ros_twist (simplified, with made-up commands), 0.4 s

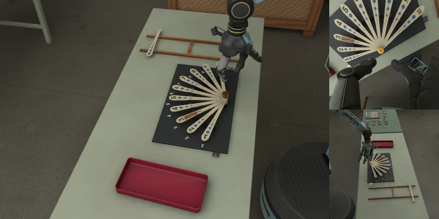R 560 -52 165, 0 -1 -100, -80 -60 1, 40, tips 0 -33 176, 30 123 158, 0 30 178, -30 123 159. Camera 855 937 1008, -3 -70 -71, -100 8 -4

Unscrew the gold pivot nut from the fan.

twist: {linear: {x: 0.009, y: 0.002, z: -0.023}, angular: {x: 0.01, y: 0.00, z: -0.56}}
gripper: {position: 0.040}
thumb: {thumb_x: 0.000, thumb_y: 0.000, thumb_z: 0.000}
index: {index_x: 0.000, index_y: 0.000, index_z: 0.000}
middle: {middle_x: 0.000, middle_y: 0.000, middle_z: 0.000}
ring: {ring_x: 0.000, ring_y: 0.000, ring_z: 0.000}
